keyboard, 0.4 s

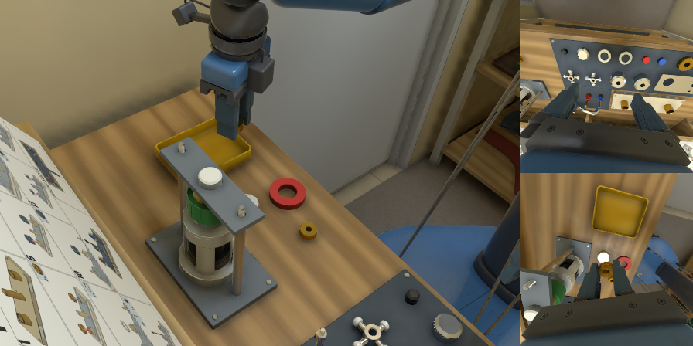R 0 545 597, 0 100 0, 48 0 88, 25. L 337 518 306, -23 96 -15, 54 0 -84, 94. Base. Camera 703, 5 73 68, 100 -6 0

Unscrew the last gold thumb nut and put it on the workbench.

R> d1 f80 w12 e15 x11
